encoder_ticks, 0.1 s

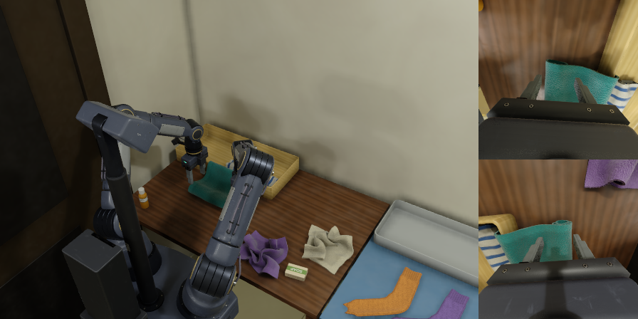R joints -19 51 10 80 -28 63 -47, 503 -3 83, -3 0 -100, -100 0 3, 60. L joints 7 36 10 91 -31 60 -71, 504 232 84, -3 1 -100, 100 0 -3, 66. Torso joints 494. Base. Camera -607 -828 1376, 62 47 -63, 57 -82 -5
1831,2630,2167,2962,1724,2769,1515,60,2123,2461,2159,3078,1699,2730,1236,66,494,0,0,2048

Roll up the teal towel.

1850,2674,2177,2912,1752,2822,1486,60,2126,2516,2157,3021,1716,2795,1219,66,494,0,0,2048
